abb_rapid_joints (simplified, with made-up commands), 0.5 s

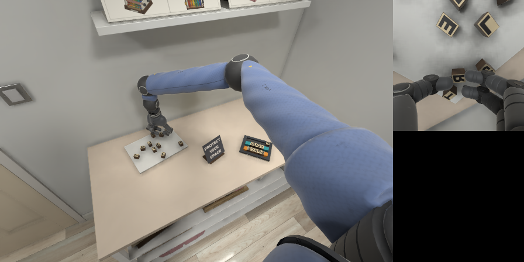R joints 84 17 -106 71 -70 -11 91, 929 -75 33, 17 -9 -98, 58 81 2, 16, tips 0 -21 159, 15 19 160, -15 16 159. Torso joints 787. Camera 137 -31 805, 67 -23 -70, -32 -95 0
MoveAbsJ [84.0,16.5,-105.6,70.8,-70.5,-11.3,90.6], v10, fine, tool0;
g_MoveTo 16.0;
Set_thumb [0.0,-20.6,158.5];
Set_index [15.2,19.4,159.9];
Set_middle [-15.2,16.4,158.8];
Set_torso [786.6];

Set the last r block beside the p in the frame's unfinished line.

MoveAbsJ [85.1,17.0,-104.8,72.0,-71.9,-11.0,91.1], v50, fine, tool0;
g_MoveTo 0.0;
Set_thumb [0.0,-17.0,157.2];
Set_index [15.2,15.1,158.4];
Set_middle [-15.2,14.7,158.6];
